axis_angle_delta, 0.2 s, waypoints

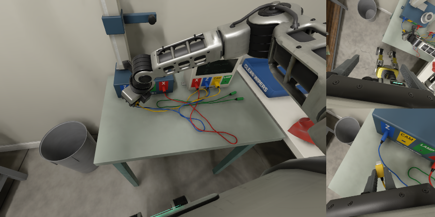R 491 -29 93, 32 20 -93, 54 -84 0, 18. L 357 189 607, 0 0 -100, 0 -100 0, 110. Base. Head -18 52. Camera 111 -23 515, 59 -19 -79, -31 -95 0

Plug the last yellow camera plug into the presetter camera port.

right position: 0.2 -0.2 -0.1; rotation: 0.00 0.00 -1.00 9.3; gripper: 0.0
base: 0.0 0.0 0.0
head: 0.2 -0.1
